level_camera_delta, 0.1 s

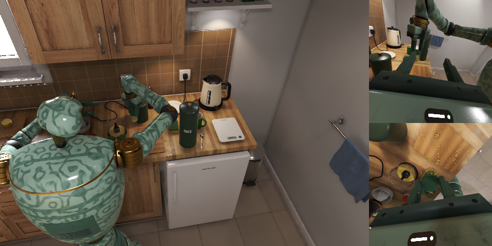R -274 989 1190, -1 100 1, 82 1 -57, 43. L -474 917 1126, 100 -1 2, 2 -1 -100, 70. Base. Camera 1215, 2 67 74, 100 -2 0

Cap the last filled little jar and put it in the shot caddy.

R488489488500447500490 L500500500 B500500500
